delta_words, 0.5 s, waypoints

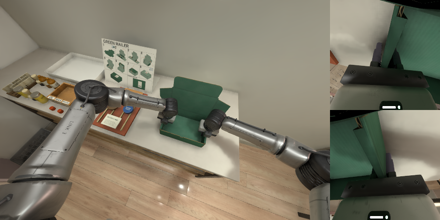R 231 621 231, 1 100 0, 95 -1 -32, 9. L -2 622 312, -17 98 8, 93 19 -31, 19. Base. Head 18 58. Camera 1472, 0 85 53, 100 0 0

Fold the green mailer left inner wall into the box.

R left 2 down 4 near 3 tipaway 0 close 9 L left 4 down 14 near 5 tipleft 1 close 1 B500500500
